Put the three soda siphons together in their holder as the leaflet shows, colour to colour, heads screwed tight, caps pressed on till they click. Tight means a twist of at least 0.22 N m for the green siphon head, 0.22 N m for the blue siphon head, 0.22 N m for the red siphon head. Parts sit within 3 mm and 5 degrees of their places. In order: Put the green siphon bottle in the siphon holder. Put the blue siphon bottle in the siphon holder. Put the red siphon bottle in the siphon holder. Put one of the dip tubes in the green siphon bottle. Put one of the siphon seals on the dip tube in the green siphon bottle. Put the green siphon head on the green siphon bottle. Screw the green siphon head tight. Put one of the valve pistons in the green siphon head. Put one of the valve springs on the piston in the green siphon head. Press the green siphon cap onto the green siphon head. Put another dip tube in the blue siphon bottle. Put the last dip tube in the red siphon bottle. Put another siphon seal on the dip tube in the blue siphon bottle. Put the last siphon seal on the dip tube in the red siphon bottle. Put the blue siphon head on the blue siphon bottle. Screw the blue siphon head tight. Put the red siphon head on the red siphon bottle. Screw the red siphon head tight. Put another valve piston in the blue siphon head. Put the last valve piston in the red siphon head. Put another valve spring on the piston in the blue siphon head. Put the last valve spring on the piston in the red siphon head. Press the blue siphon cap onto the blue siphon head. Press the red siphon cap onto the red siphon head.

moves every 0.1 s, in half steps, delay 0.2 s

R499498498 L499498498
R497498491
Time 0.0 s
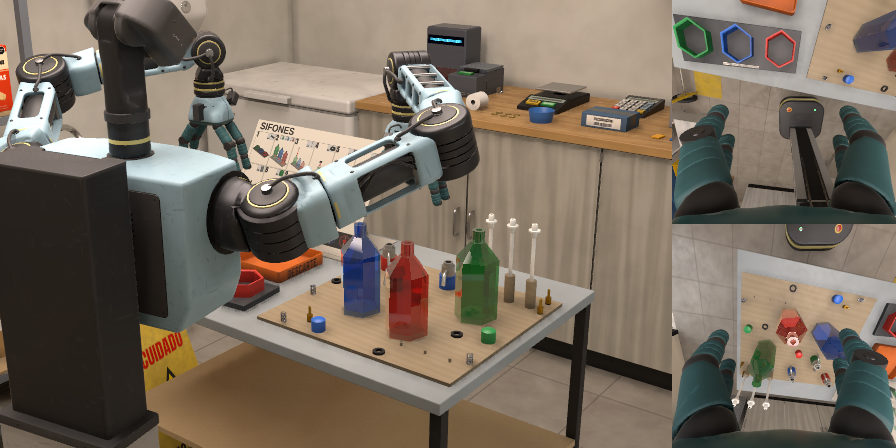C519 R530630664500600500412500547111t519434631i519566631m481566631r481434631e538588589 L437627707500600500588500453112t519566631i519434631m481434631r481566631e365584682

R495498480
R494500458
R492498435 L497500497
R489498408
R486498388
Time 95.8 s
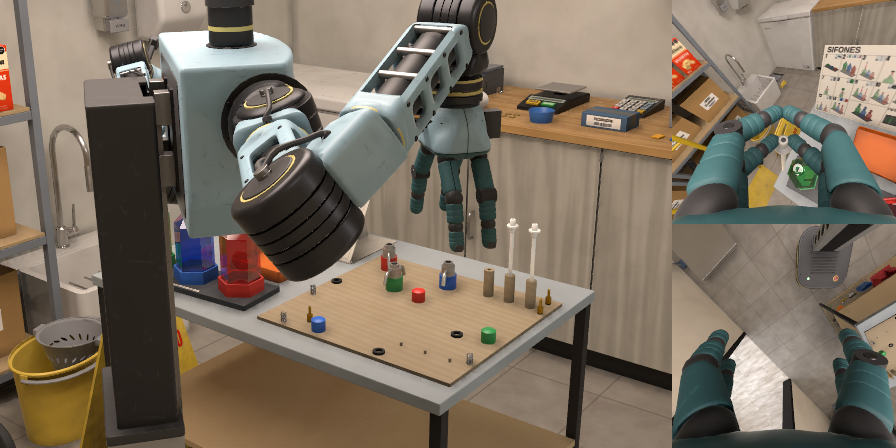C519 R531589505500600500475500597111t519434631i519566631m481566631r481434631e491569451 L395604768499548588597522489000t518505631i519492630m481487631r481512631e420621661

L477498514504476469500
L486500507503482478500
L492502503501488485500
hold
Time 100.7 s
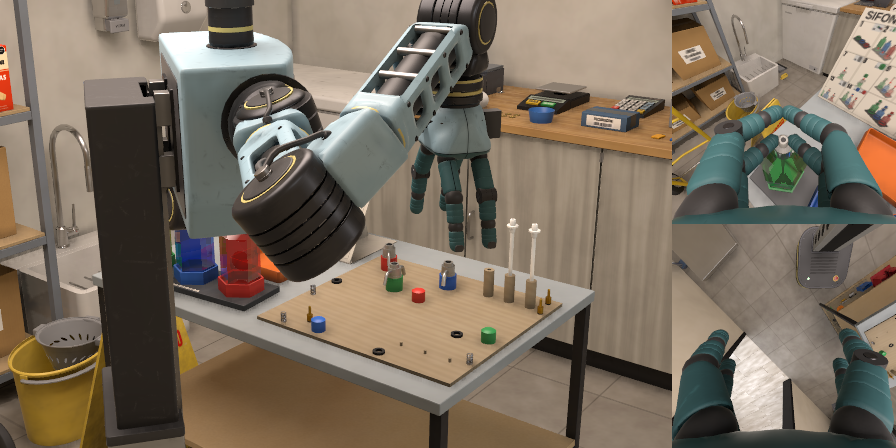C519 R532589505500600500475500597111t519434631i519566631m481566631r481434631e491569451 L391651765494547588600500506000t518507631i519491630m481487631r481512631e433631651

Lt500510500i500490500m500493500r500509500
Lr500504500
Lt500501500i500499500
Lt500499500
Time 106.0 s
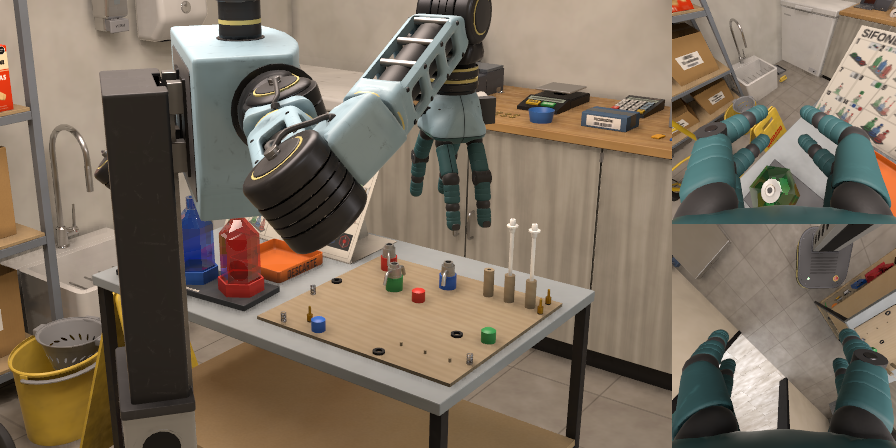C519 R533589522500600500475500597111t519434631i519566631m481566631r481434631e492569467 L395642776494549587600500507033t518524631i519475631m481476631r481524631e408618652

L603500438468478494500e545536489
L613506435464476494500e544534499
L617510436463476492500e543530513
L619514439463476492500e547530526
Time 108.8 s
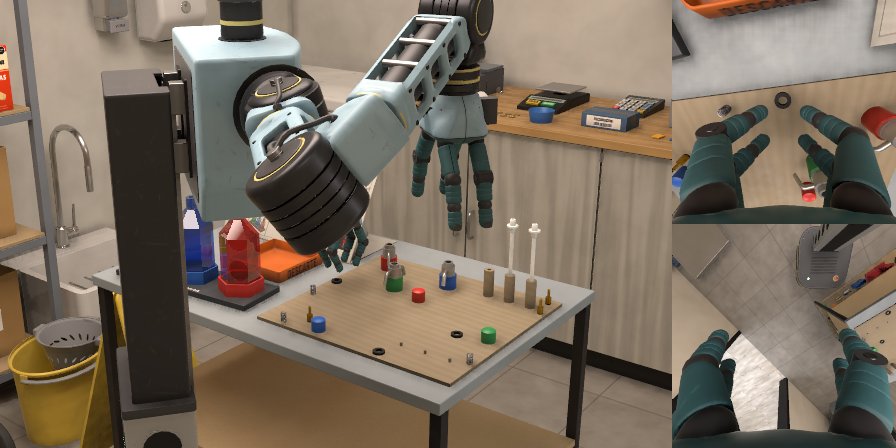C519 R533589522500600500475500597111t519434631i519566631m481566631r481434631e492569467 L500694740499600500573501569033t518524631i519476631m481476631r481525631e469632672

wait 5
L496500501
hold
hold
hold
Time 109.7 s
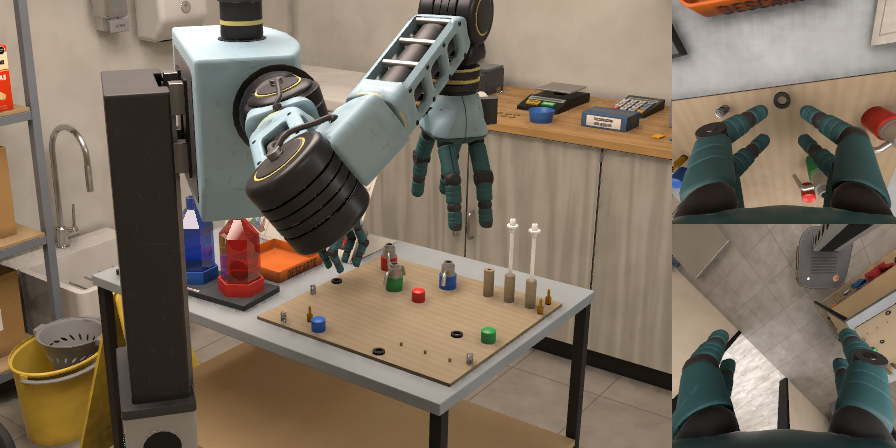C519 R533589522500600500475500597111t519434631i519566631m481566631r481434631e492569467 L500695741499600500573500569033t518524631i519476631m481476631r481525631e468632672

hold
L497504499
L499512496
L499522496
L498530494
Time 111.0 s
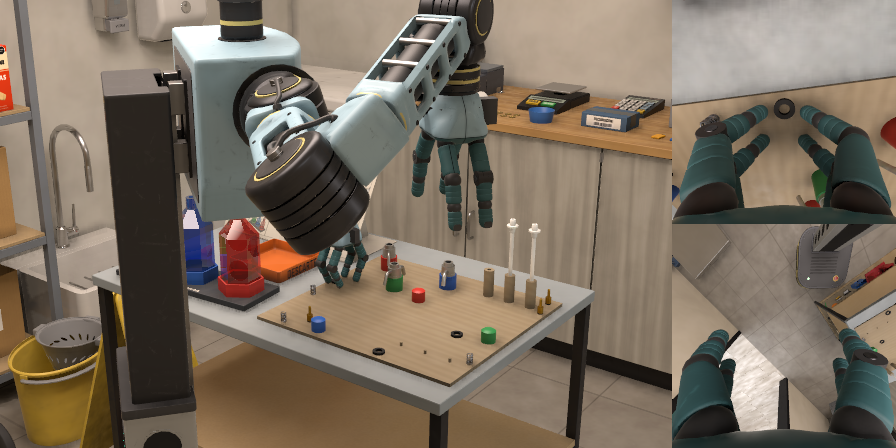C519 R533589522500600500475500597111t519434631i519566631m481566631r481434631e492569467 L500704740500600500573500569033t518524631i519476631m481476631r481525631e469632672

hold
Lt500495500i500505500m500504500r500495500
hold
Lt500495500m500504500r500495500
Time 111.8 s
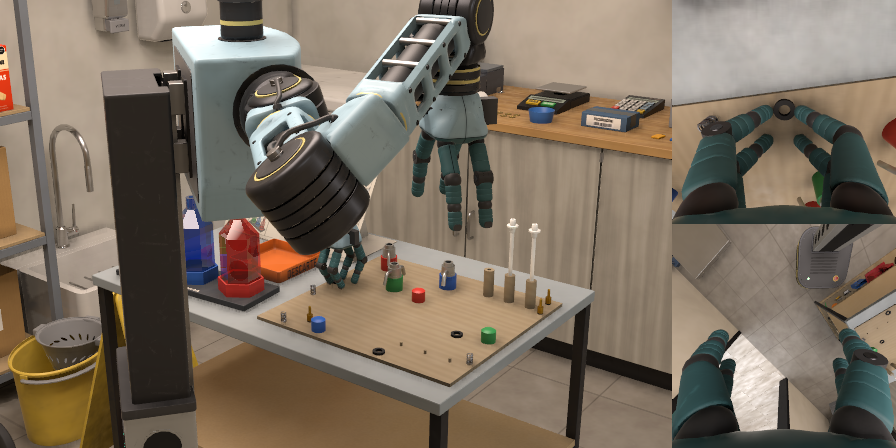C519 R533589522500600500475500597111t519434631i519566631m481566631r481434631e492569467 L500704739500600500573500569018t518517631i519482631m481481631r481518631e468632672

Lt500500499i500499500m500504500r500495500
Lm500504500r500495500
Lm500504500r500495500
Lm500504500r500495500
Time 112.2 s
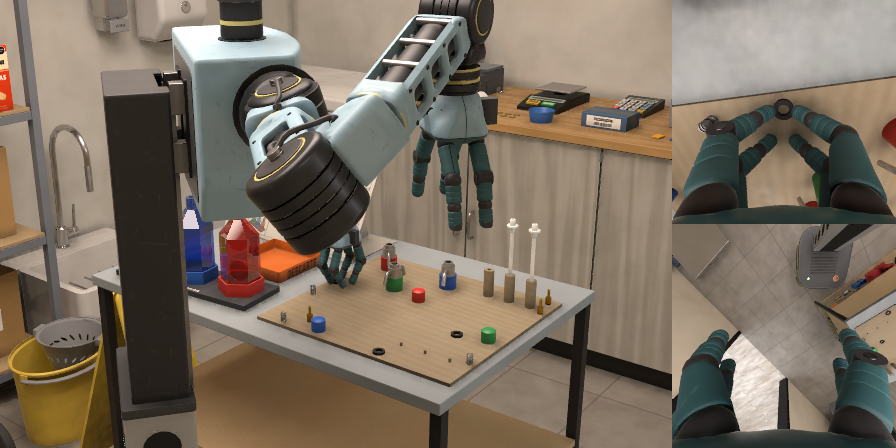C519 R533589522500600500475500597111t519434631i519566631m481566631r481434631e492569467 L500704739500600500573500569017t518516631i519483632m481485631r481513631e469632672

Lt500501500m500504500r500495500
Lm500504500r500495500
Lm500504500
Lm500504500
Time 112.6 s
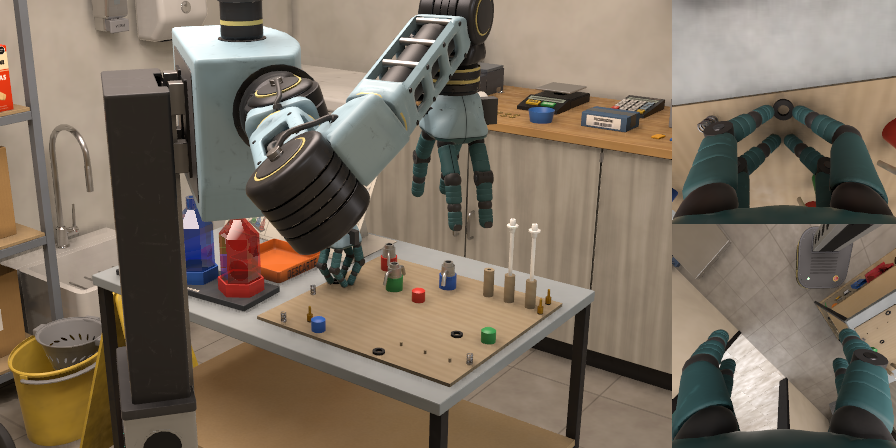C519 R533589522500600500475500597111t519434631i519566631m481566631r481434631e492569467 L500704739500600500573500569019t518517631i519482631m481490631r481506631e468632672

Li500502499m500501499
Lt500496499i500507498m500505497r500493497
Lt500494498i500511496m500509495r500489495
Lt500495499i500508498m500508497r500492496
hold
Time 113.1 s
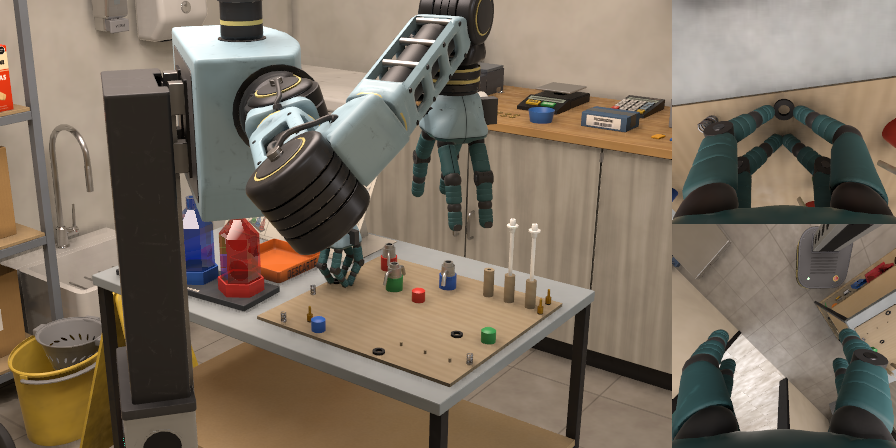C519 R533589522500600500475500597111t519434631i519566631m481566631r481434631e492569467 L500704739500600500573500569015t518516630i519484630m481492630r481504631e469632672

Lt500497500i500505499m500509497r500491496
L498498501t500497499
L498494501i500505498
L498484501m500509496r500490495
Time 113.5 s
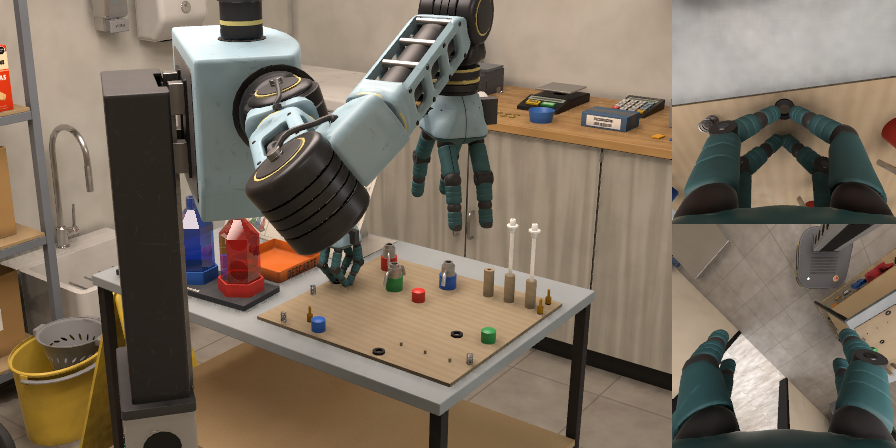C519 R533589521500600500475500597111t519434631i519566631m481566631r481434631e492569467 L500704739500600500573499569007t518512630i519489629m481492631r481504631e469632672

L496474499
L484458502500498500500t500498500i500503499m500510496
L470446504t500499500
L448434508498496501500t500500502i500498503m500504500r500500501
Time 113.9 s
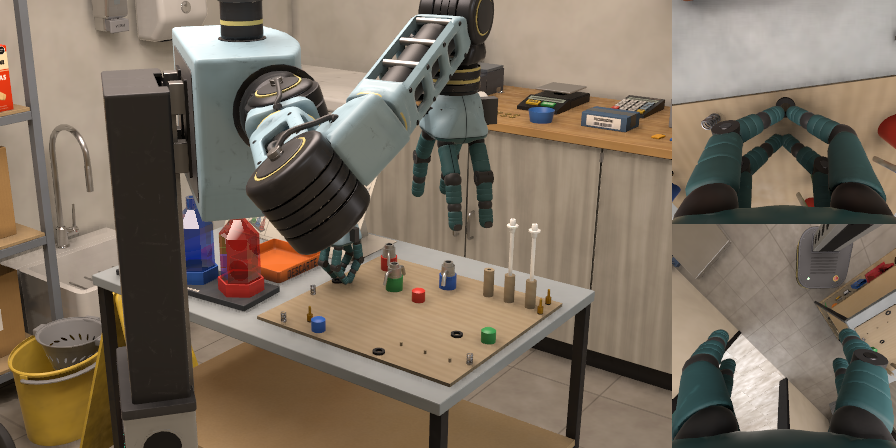C519 R533589522500600500475500597111t519434631i519566631m481566631r481434631e492569467 L500701739500600500573499569000t518510629i519493628m481492631r481504631e468632671

L430428512498496501500t500500502r500500501
L410424515498494501500t500499502i500499503r500499500e454504501
L396422517498494501500t500497501i500502502r500498499
L391424517498494501500t500495500
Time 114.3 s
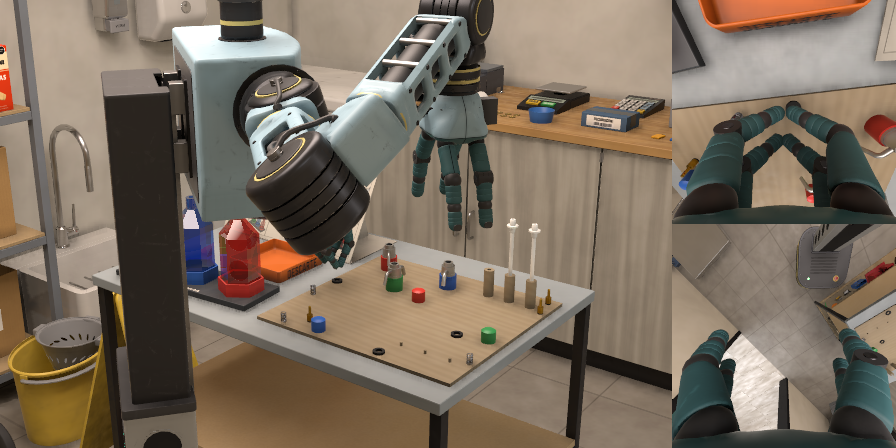C519 R533589522500600500475500597111t519434631i519566631m481566631r481434631e492569468 L491690741501600500571499570001t518510631i519492630m481493632r481506632e463634669

L420444513t500498499i500502499m500505498r500495497
Lt500495498i500507497m500510496r500490496
L484490503t500497498i500505497m500508497r500492496
L496498501i500505498r500493497
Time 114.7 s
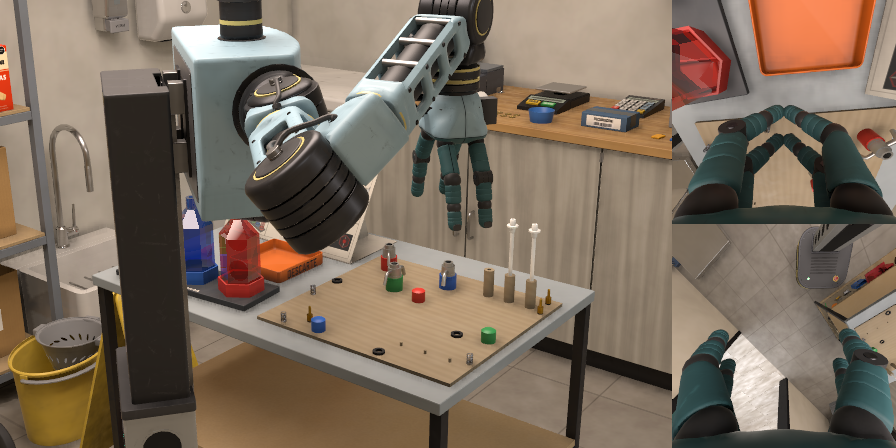C519 R533589522500600500475500597111t519434631i519566631m481566631r481434631e492569467 L476679744501600500569499572000t518507631i519493631m481493632r481506632e457634671

hold
L501500502t500498499i500504498m500506497r500495497
L506502506500502500500t500504500i500497499m500498498r500502498
L517506513500506500500t500513501i500487501m500487500r500513500
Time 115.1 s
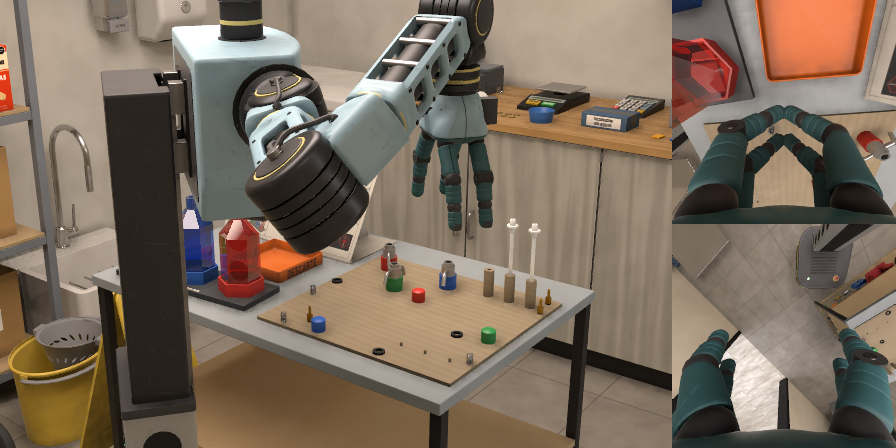C519 R533589522500600500475500597111t519434631i519566631m481566631r481434631e492569467 L475678744500600500569500572000t518506631i519494631m481494632r481506632e457633671

L533514520500510500500t500517501i500483501m500481500r500518500
L549522525502514499500t500514500i500485500r500516500
L563532522502518499500i500491500
L572540513502522499500m500497500
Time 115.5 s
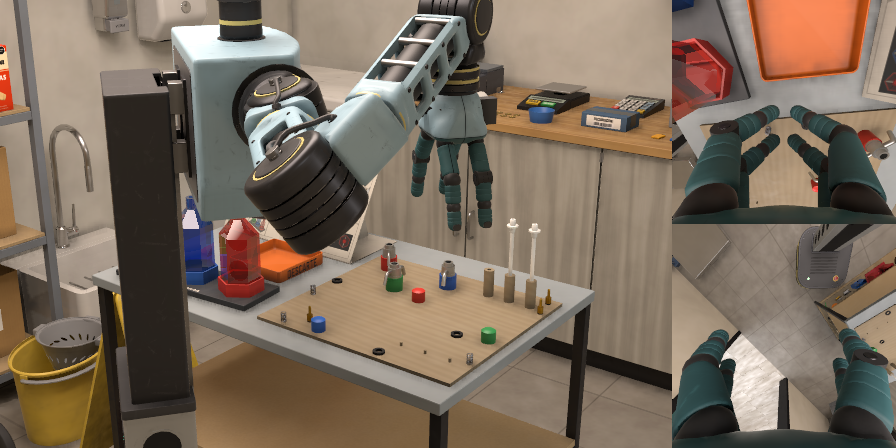C519 R533589522500600500475500597111t519434631i519566631m481566631r481434631e492569467 L479680746500600499572500570022t518520632i519482631m481481631r481518632e459632674

L573548491500524500500
L569550472500522500500
L559548458502520499500
L546540454502516499500
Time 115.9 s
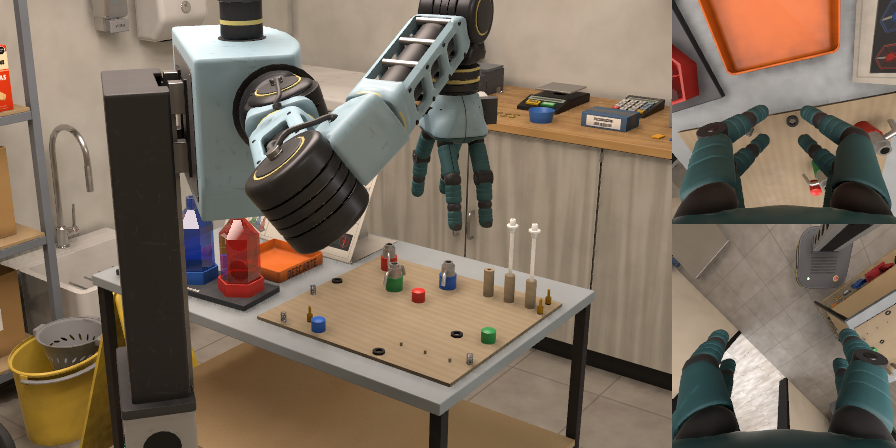C519 R533589522500600500475500597111t519434631i519566631m481566631r481434631e492569467 L489686748500600499579501562032t518525631i519476631m481476631r481525631e463631677

L531530462502512499500
L518520473
L507510485
L503506490499502498500
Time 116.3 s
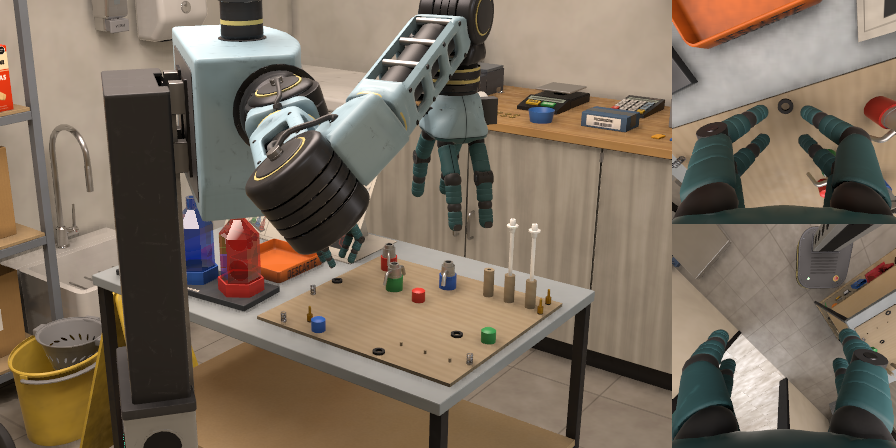C519 R533589522500600500475500597111t519434631i519566631m481566631r481434631e492569467 L498693741499600500584501553033t518525631i519476631m481476631r481525631e466632673

hold
hold
hold
hold
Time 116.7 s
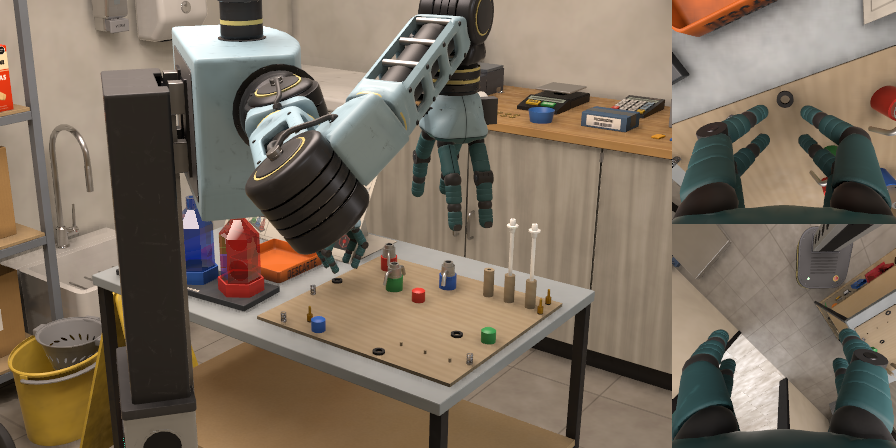C519 R533589522500600500475500597111t519434631i519566631m481566631r481434631e492569467 L499695739500600500585500552033t518525631i519476631m481476631r481525631e466633671

hold
L497506499
L497514499
L500524500
L500532500
L500536500
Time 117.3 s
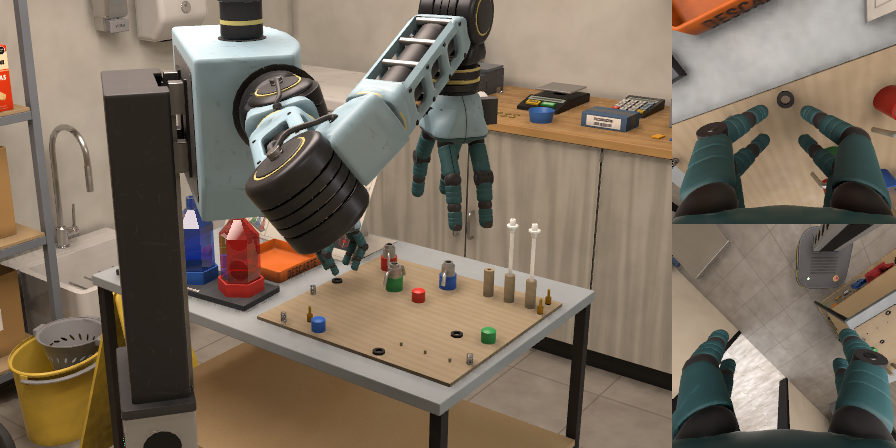C519 R533589522500600500475500597111t519434631i519566631m481566631r481434631e492569467 L499697739500600500585500552033t518525631i519476631m481476631r481525631e466633671

L499536498
L499530498
L499522498
L498512501
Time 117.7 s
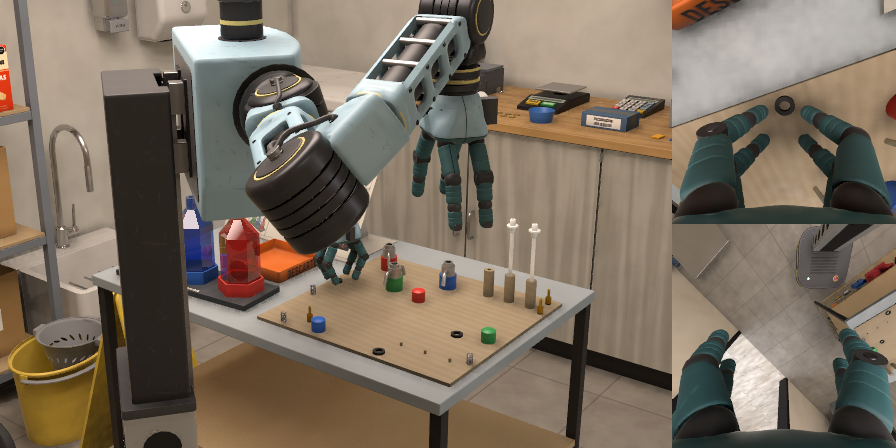C519 R533589522500600500475500597111t519434631i519566631m481566631r481434631e492569467 L500703739500600500585500552033t518525631i519476631m481476631r481525631e467632672

L498508501
hold
hold
hold
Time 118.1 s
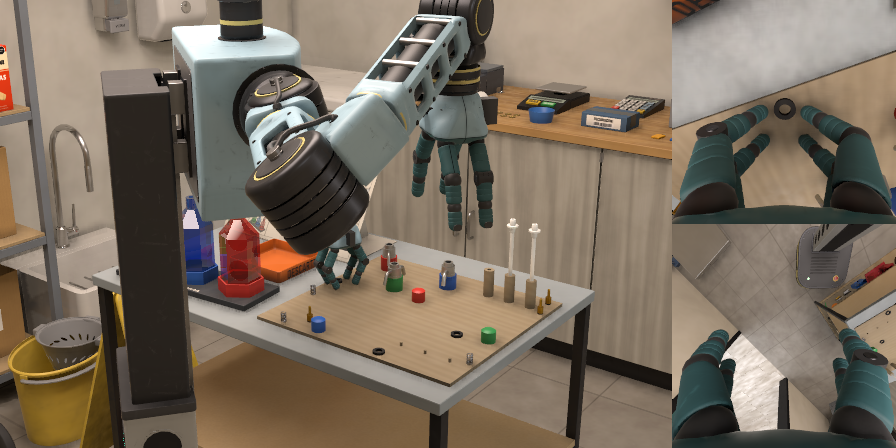C519 R533589521500600500475500597111t519434631i519566631m481566631r481434631e492569467 L500704739500600500585500552033t518525631i519476631m481476631r481525631e467632672

hold
Lt500496500i500505500m500505500r500495500
hold
Lt500496500i500505500m500506500
Lt500496500i500505500m500506500r500495500
Lt500496500i500505500m500506500r500495500
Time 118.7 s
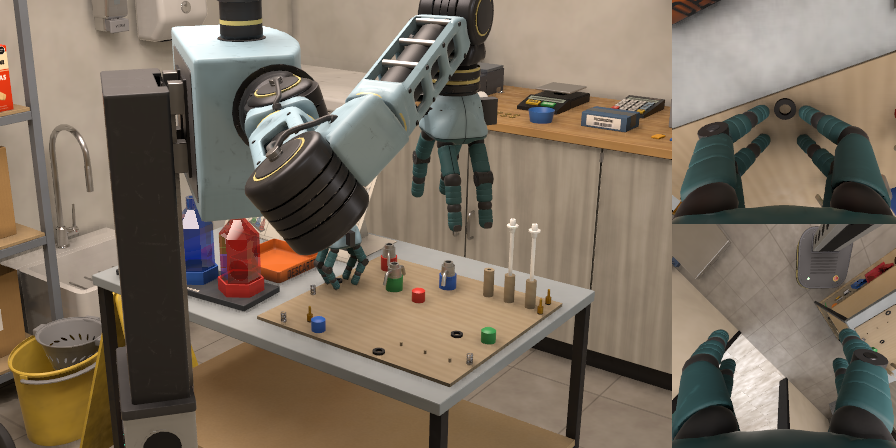C519 R533589521500600500475500597111t519434631i519566631m481566631r481434631e492569467 L499704739500600500585500552026t518521631i519479631m481478631r481521631e467632672

Lt500496500i500505500m500506500r500495500
Lt500496500i500505500m500506499r500495500
Lt500501500i500501500m500507499r500495500
Lt500501500m500506499r500495500
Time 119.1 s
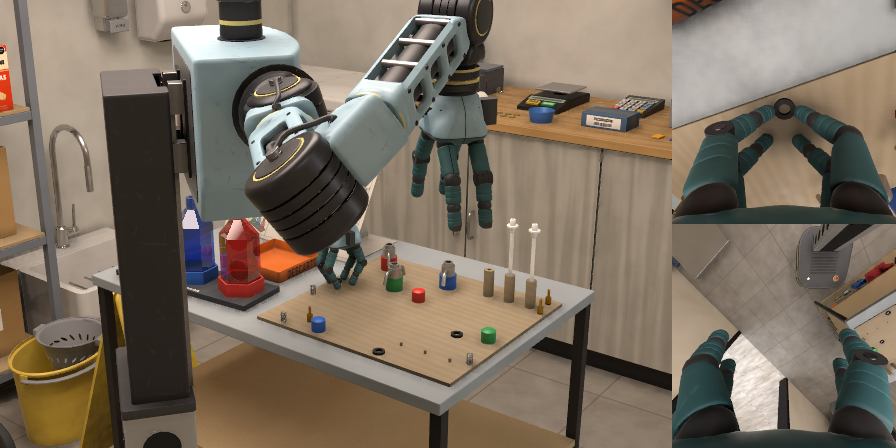C519 R533589521500600500475500597111t519434631i519566631m481566631r481434631e492569467 L499704739500600500585501552018t518517631i519483631m481481632r481516631e467632673

Lm500505500r500495500
Lm500504500r500495500
Lm500504500r500495500
Lm500505500r500495500
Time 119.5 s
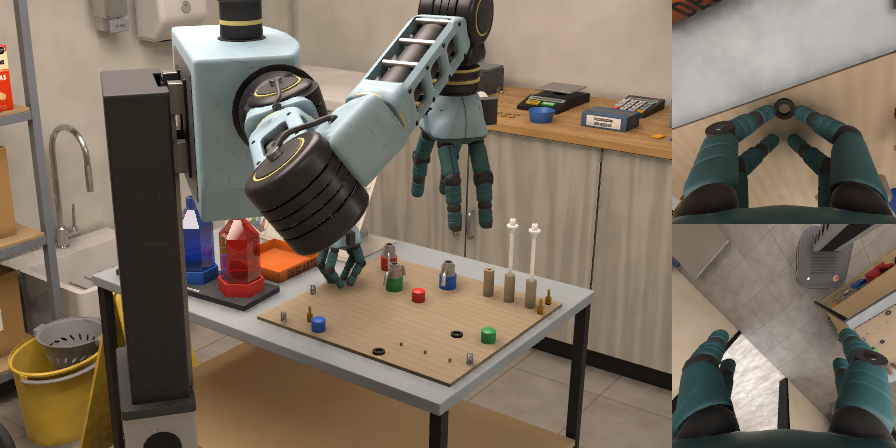C519 R533589521500600500475500597111t519434631i519566631m481566631r481434631e492569467 L499704739500600500585500552019t518518631i519483631m481487631r481511631e467632672

Lr500496500
Lm500505500
Lt500498500i500503499m500502499r500498499
Lt500495499i500509497m500507497r500493497
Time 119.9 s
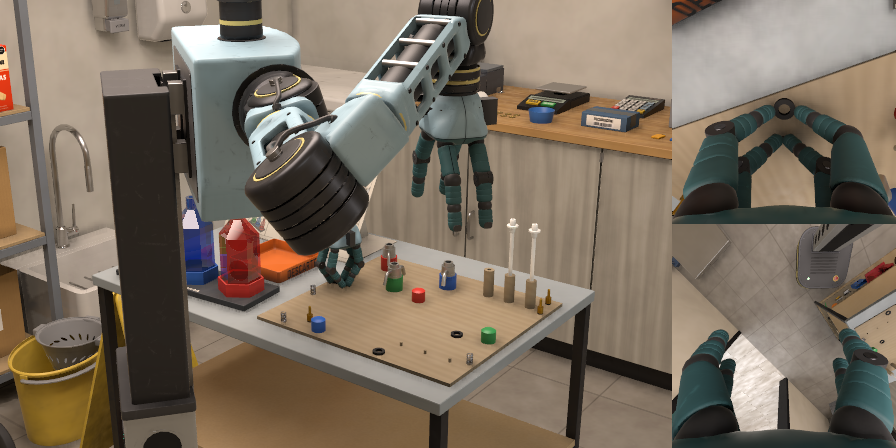C519 R533589521500600500475500597111t519434631i519566631m481566631r481434631e492569467 L500704739500600500585500552019t518518631i519483631m481492631r481506631e467632672

Lt500494498i500510497m500508496r500492496
Lr500491496
hold
L497502499t500497499i500506498m500508496
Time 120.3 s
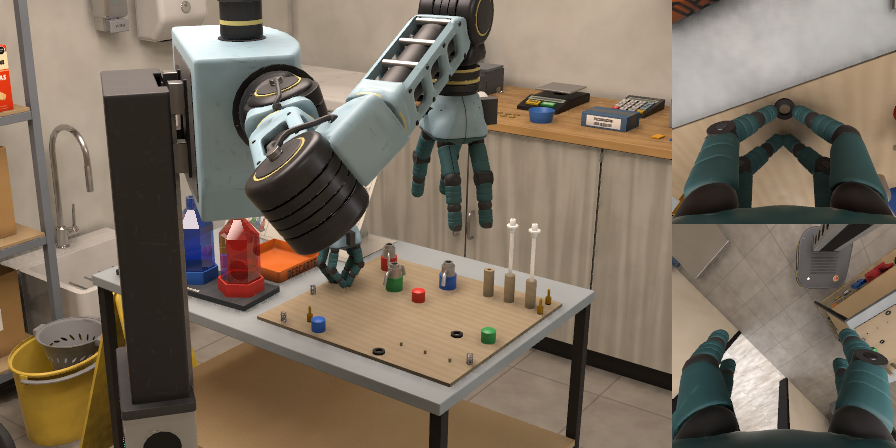C519 R533589521500600500475500597111t519434631i519566631m481566631r481434631e492569468 L500704739500600500585500552011t518514630i519488630m481493631r481505631e467632672

L498500501t500497499i500507498m500509496r500490496
L498496501i500506498
L498492501e492500501
L498488501
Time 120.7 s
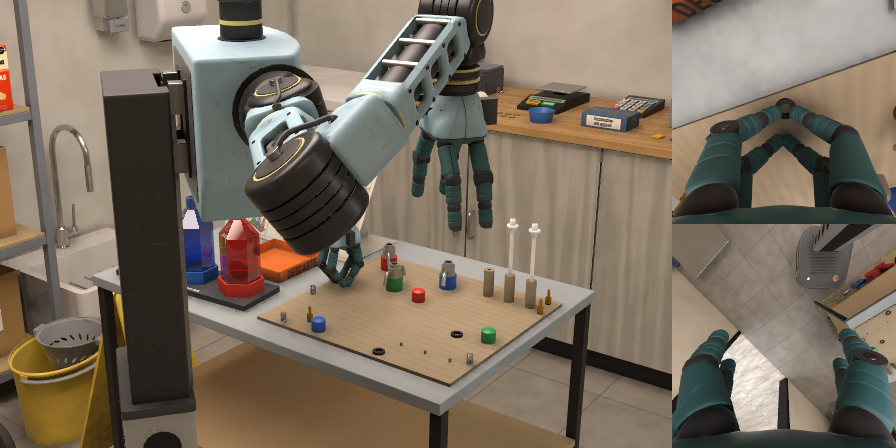C519 R533589521500600500475500597111t519434631i519566631m481566631r481434631e492569467 L499704739500600500585500552006t518513629i519490629m481493631r481505631e467632672

L497486499
L497486499
L497490499
L499494498
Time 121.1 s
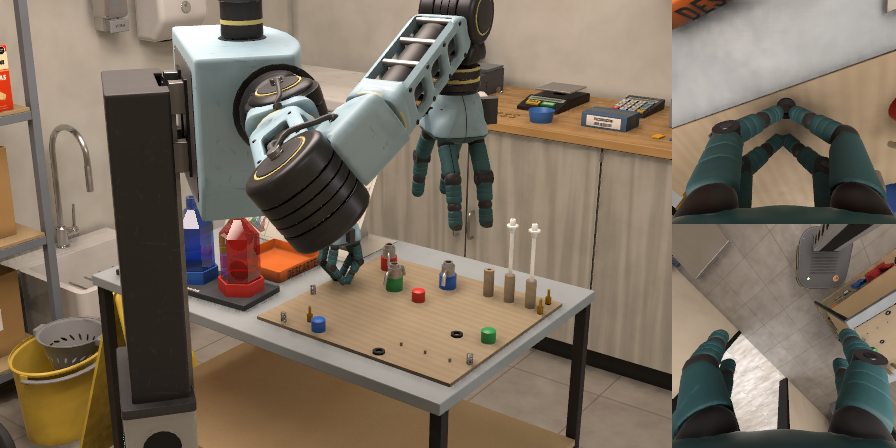C519 R533589522500600500475500597111t519434631i519566631m481566631r481434631e492569467 L499702739500600500585500552005t518513629i519492629m481493631r481505631e466632672

L500496500
hold
hold
L492488501
L485476501500498500500
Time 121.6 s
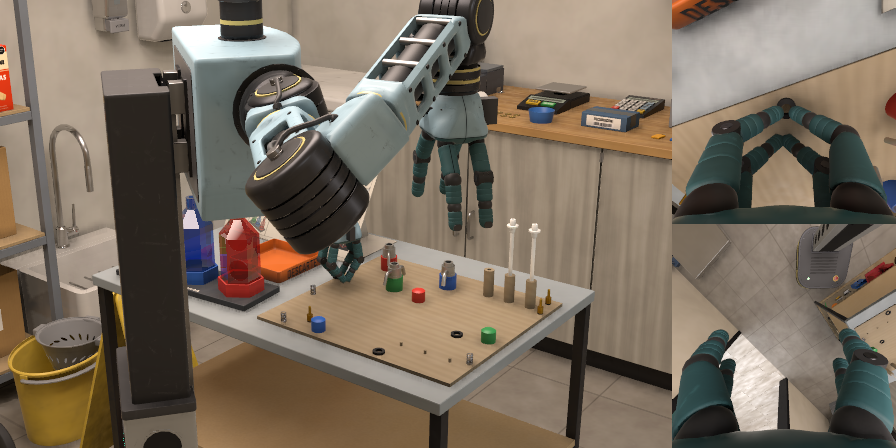C519 R533589522500600500475500597111t519434631i519566631m481566631r481434631e492569467 L500701739500600500585500552005t518513629i519492629m481493631r481505631e466632672

L470458504500496500500
L456444507500494500500
L434430510500492500500t500497500m500510496
L416422514500490500500
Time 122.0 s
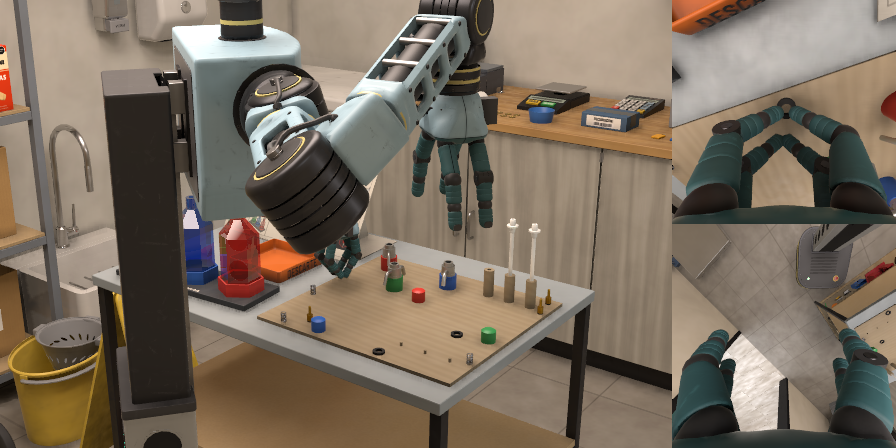C519 R533589522500600500475500597111t519434631i519566631m481566631r481434631e492569467 L497697739500600500585500553004t518512629i519492629m481493631r481505631e464633671

L404420517500490500500
L398420517498488501500
L394422518498488501500e453496512
L394422518498488501500t500497499i500504499m500511495r500489495e453494516
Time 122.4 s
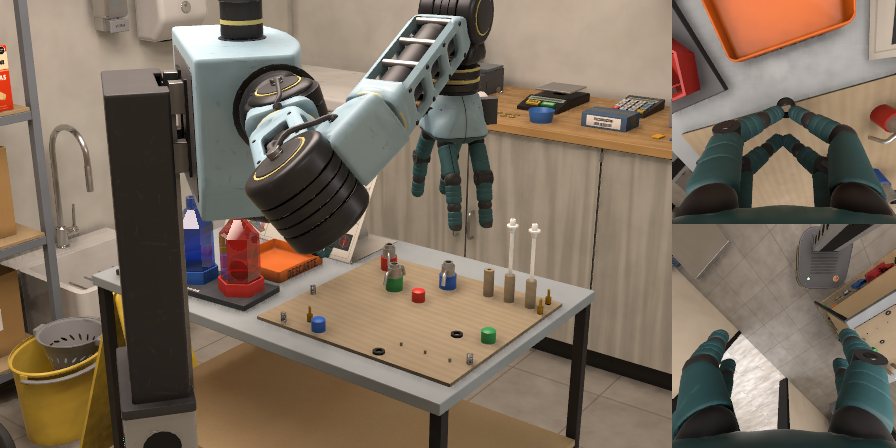C519 R533589522500600500475500597111t519434631i519566631m481566631r481434631e492569467 L484684742501600501582499558003t518512630i519492629m481493631r481505631e457634670

L394422518499488503500e454492520
L392422519499488503500t500499502i500498503m500503500r500499500e457490523
L392426519499486503500i500498503e459486527
L388432520498486501500t500498502i500500503r500499500
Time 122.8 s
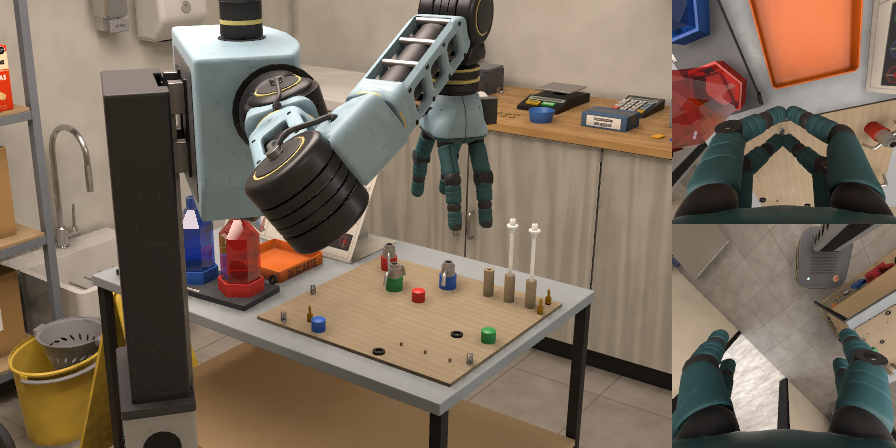C519 R533589522500600500475500597111t519434631i519566631m481566631r481434631e492569467 L467671745501600500578499563000t518509629i519495628m481493631r481505631e450633673

L385438521498486501500t500496500i500502501e445478530
L386446519500486500500t500498499i500502499m500505498r500495498e423470527
L416462514t500495498i500507497m500511496r500490496e434474517
Lt500496499i500505498m500508497r500493497e458484508
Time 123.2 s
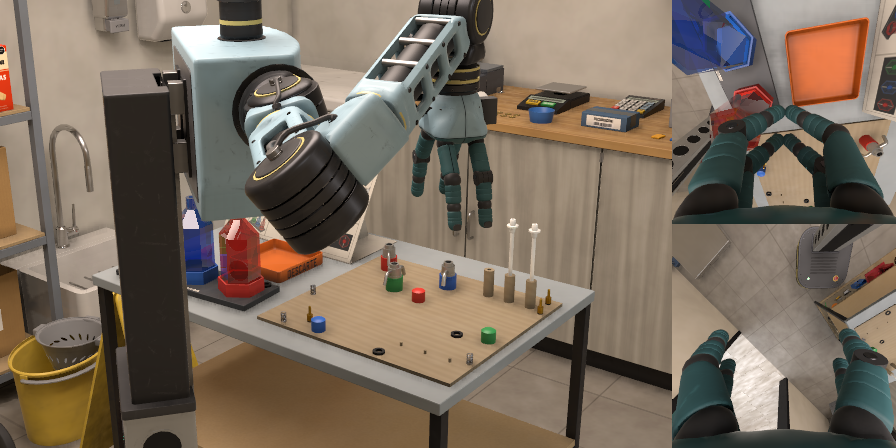C519 R533589522500600500475500597111t519434631i519566631m481566631r481434631e492569467 L448660749500600500572500569000t518508632i519494631m481493632r481506632e441629677

Lt500497499i500505498r500493497
L497498499
Lt500497498m500507497r500494497
hold
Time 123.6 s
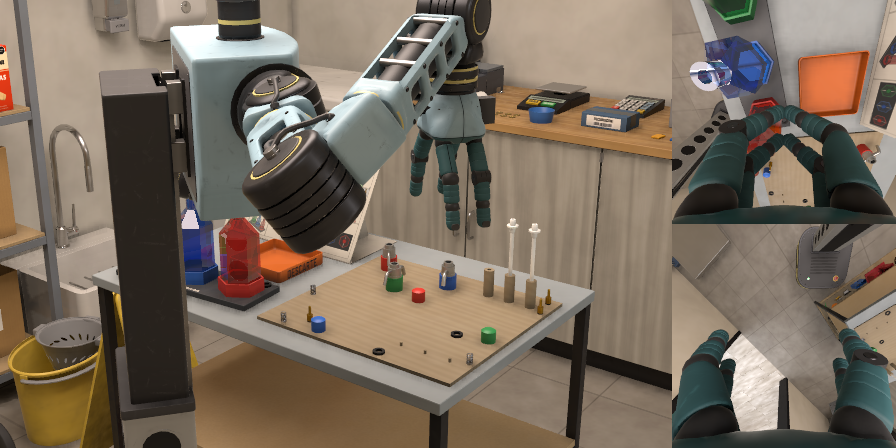C519 R533589522500600500475500597111t519434631i519566631m481566631r481434631e492569467 L440656750500600500570499571000t518507631i519494631m481494632r481506632e436627678

Lm500506497
Lt500498499i500503498m500505497r500495497
Lt500509503i500492503m500493502r500507502
Lt500524506i500470506m500472505r500530506
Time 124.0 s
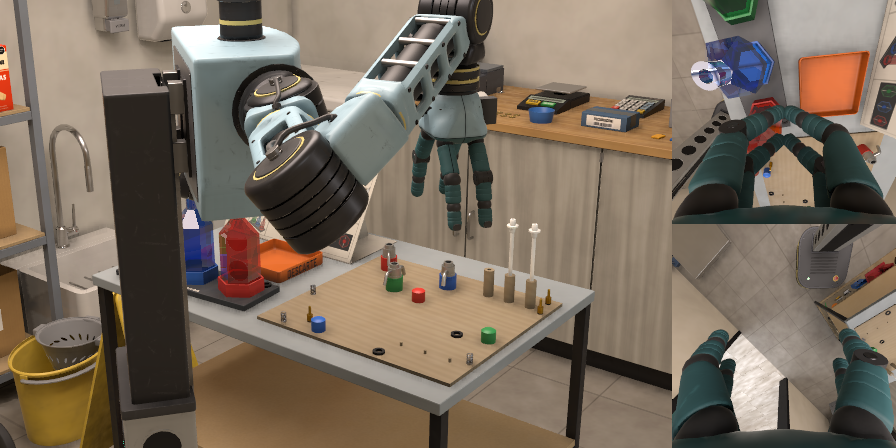C519 R533589522500600500475500597111t519434631i519566631m481566631r481434631e492569467 L440656750500600500570500571000t518507631i519494631m481494632r481506632e436627678

Lt500543504i500449503m500449502r500547503
Lt500544500i500450499m500447498r500550499
Lt500534495i500465495m500462494r500535495
Lt500520495i500481495r500522495
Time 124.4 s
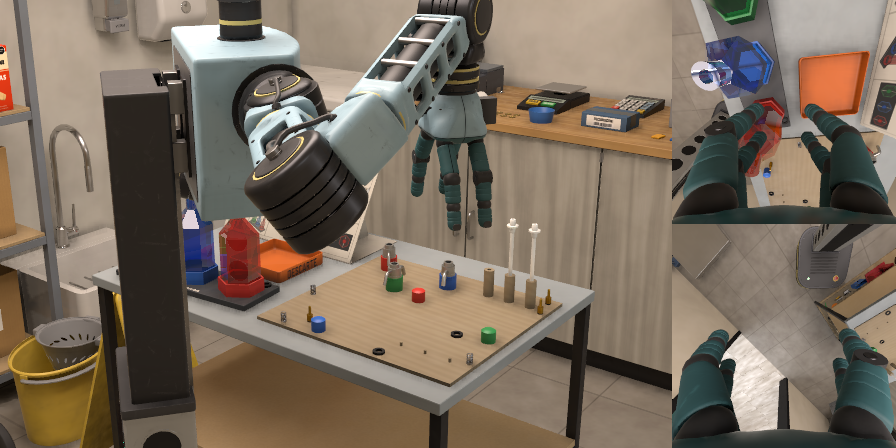C519 R533589522500600500475500597111t519434631i519566631m481566631r481434631e492569467 L440656750500600500570500571061t518538637i519461637m481462637r481537637e436627678

Lm500492497r500510496
Li500496498m500498499
L501496497t500493499i500506499m500508500r500493499
L508490493500504500500t500488500i500511500m500512500r500489500e473492497
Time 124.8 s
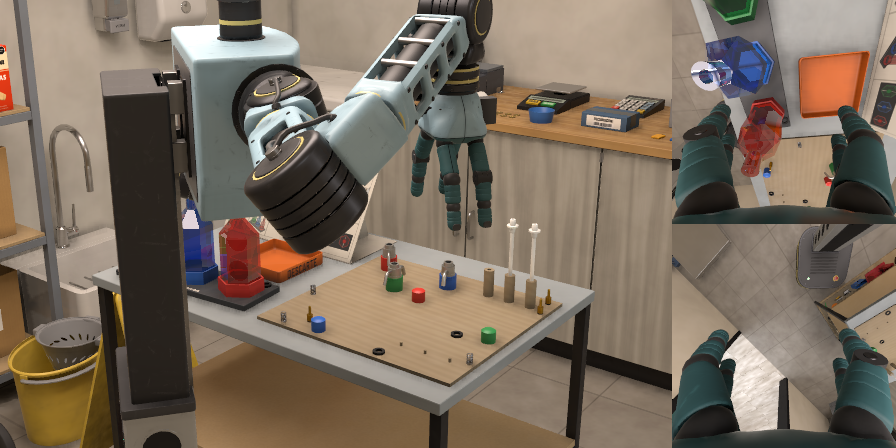C519 R533589522500600500475500597111t519434631i519566631m481566631r481434631e492569468 L440656750500600500570500571112t518566632i519435632m481434631r481566632e436627678

L520482485500510500500i500511500m500511500r500489500e453486493
L537474472500520500500t500489499i500510499m500510499r500490499e437478488
L555470457499528498500t500490499i500510499m500511499r500490499e436476486
L575470442499536498500t500489495i500510497m500511496r500490498e442476486
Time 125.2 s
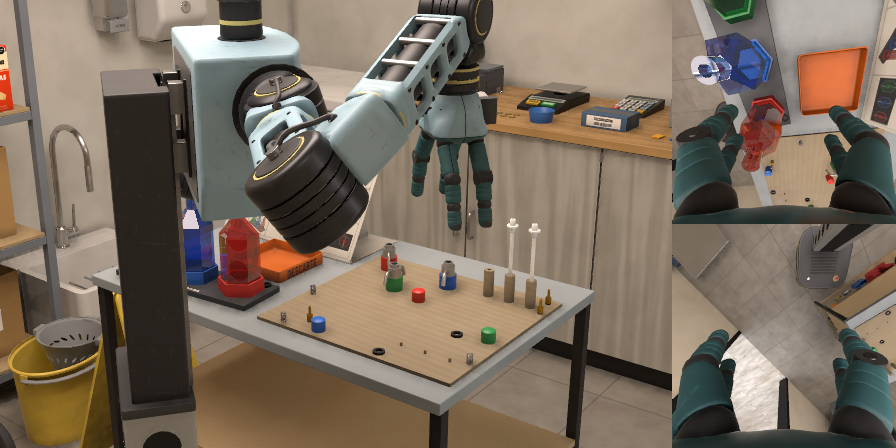C519 R533589522500600500475500597111t519434631i519566631m481566631r481434631e492569467 L443654748500600501573500568090t518553631i519447632m481447631r481554632e430626678

L588476431499544498500t500487487i500512490m500512489r500489491e455480486
L596488424497548499500t500483483i500515485m500518483r500486486e473490488
L600500423497550499500t500486485i500516483m500515484r500484483e490498489
L601512425497550497500t500490490i500512487m500512488r500487486e501504491
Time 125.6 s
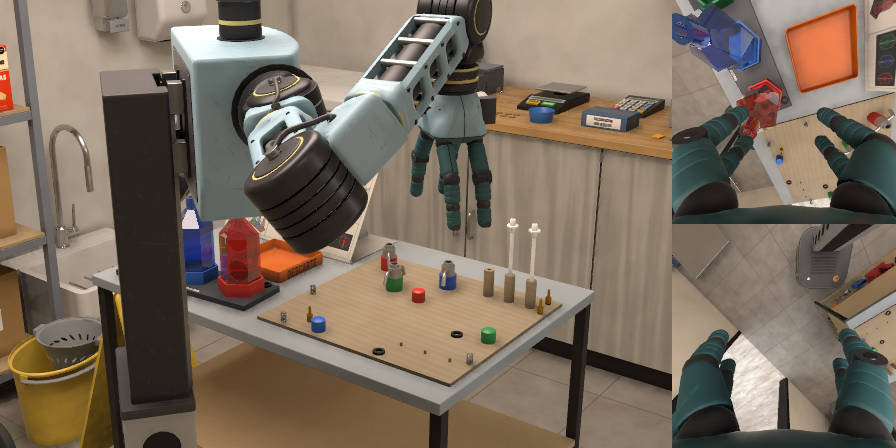C519 R533589522500600500475500597111t519434631i519566631m481566631r481434631e492569467 L456650738499600502587500549058t519535620i519461624m481462623r481540625e422622675

L601522426497550497500t500497496i500509491m500507492r500491490
L598532428497548497500t500498498i500503497m500502497r500497496
L596540428497548499500t500499499i500502498m500502498r500498498
L596544428499548498500t500497499i500504499m500504499r500496499
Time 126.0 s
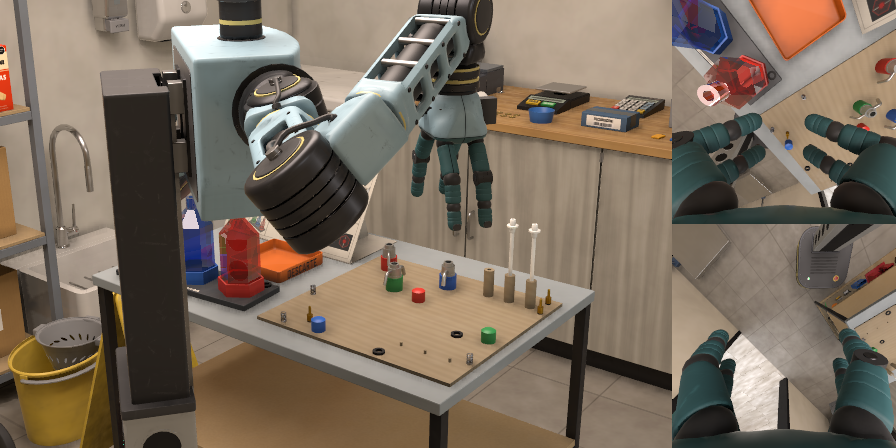C519 R533589522500600500475500597111t519434631i519566631m481566631r481434631e492569467 L473653726499600501597500523036t519526611i519474611m481474610r481526611e422623674

L596546430499548498500t500500499i500500499m500500499r500500499
L595548431499548498500t500497498i500505497m500505497r500495497e522506515
L595548433497548499500t500501500i500500499m500499500r500500499
L595548433497548497500
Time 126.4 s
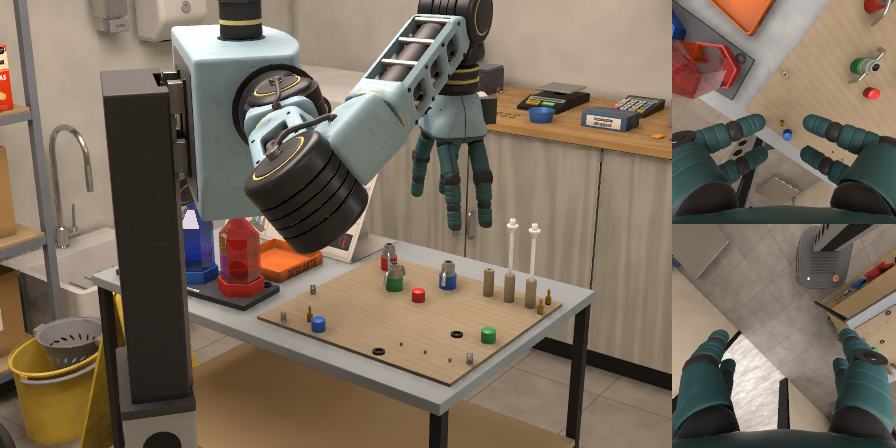C519 R533589522500600500475500597111t519434631i519566631m481566631r481434631e492569467 L486659715499600501600501500033t519524609i519476610m481476609r481525610e425625674

L595548433499548496500i500498501
L595548433499548496500
L596548435499548498500
L594548435499548498500
